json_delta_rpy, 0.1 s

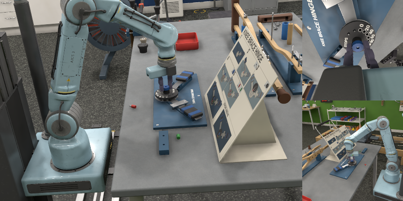R 436 130 858, 0 1 -100, -92 -39 0, 23. Base. Camera 447 -1239 1527, -5 88 -47, 100 1 -9

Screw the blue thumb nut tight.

{"arm": {"position": {"x": 1.2, "y": -2.0, "z": 0.0}, "rotation": {"roll": 0.2, "pitch": 0.3, "yaw": -11.4}, "grip": 0.19}}
